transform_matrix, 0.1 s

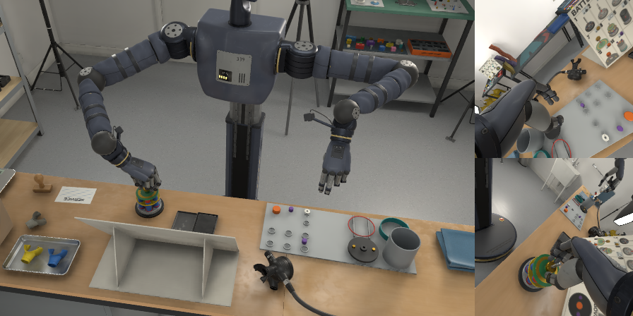R 491 -190 104, 1 0 -100, -25 97 0, 23, tips 15 27 124, 24 65 125, 6 65 126, -10 41 66, -21 39 59. L 440 379 234, 0 0 -100, -100 0 0, 31, tips 15 -24 125, 24 -70 126, 6 -70 125, -10 -40 66, -21 -39 59. Base. Camera 1375 335 1112, -73 -18 -66, -26 96 3
right matrix: -0.968 -0.252 0.005 0.491 -0.252 0.968 -0.001 -0.190 -0.005 -0.003 -1.000 0.104; gripper: 0.023; thumb: 0.015 0.027 0.124; index: 0.024 0.065 0.125; middle: 0.006 0.065 0.126; ring: -0.010 0.041 0.066; little: -0.021 0.039 0.059
left matrix: -0.004 -1.000 0.002 0.440 -1.000 0.004 0.002 0.379 -0.002 -0.002 -1.000 0.234; gripper: 0.031; thumb: 0.015 -0.024 0.125; index: 0.024 -0.070 0.126; middle: 0.006 -0.070 0.125; ring: -0.010 -0.040 0.066; little: -0.021 -0.039 0.059
base: 0.000 0.000 0.000

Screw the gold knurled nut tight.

right matrix: -0.923 -0.386 -0.003 0.490 -0.386 0.923 0.001 -0.190 0.002 0.002 -1.000 0.104; gripper: 0.016; thumb: 0.015 0.029 0.124; index: 0.024 0.060 0.125; middle: 0.006 0.059 0.126; ring: -0.010 0.041 0.065
left matrix: -0.004 -1.000 0.001 0.440 -1.000 0.004 0.001 0.379 -0.001 -0.001 -1.000 0.234; gripper: 0.030; ring: -0.010 -0.041 0.067
